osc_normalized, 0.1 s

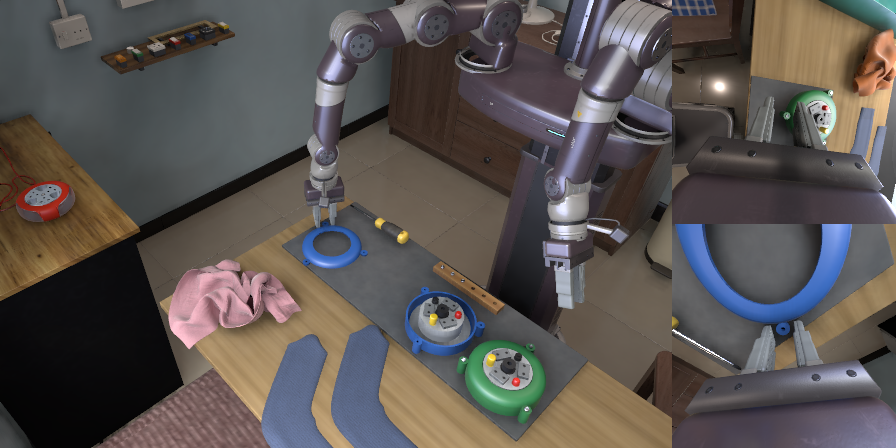R 420 -350 20, 0 0 -100, 87 -50 0, 29. L 329 266 168, 26 46 -85, 96 -6 26, 29. Base. Camera 1125 474 976, -50 -55 -67, -74 67 0

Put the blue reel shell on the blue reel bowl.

[0.000, 0.000, 0.000, 0.000, 0.000, 0.000, 0.87, 0.000, 0.000, 0.000, 0.000, 0.000, 0.000, 0.37, 0.000, 0.000, 0.000]
